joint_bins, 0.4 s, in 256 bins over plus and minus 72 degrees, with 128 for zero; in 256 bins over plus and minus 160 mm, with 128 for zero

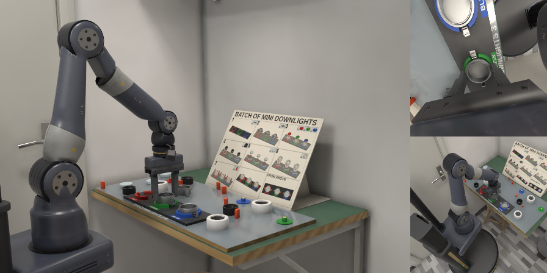R joints 14 19 110 0 51 92, 381 -81 53, -1 0 -100, -96 27 1, 57. Torso joints 425. Base. Camera -649 -1051 453, 78 61 -16, 61 -79 -3

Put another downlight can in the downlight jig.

128 130 129 128 126 128 109 128 128 128 128
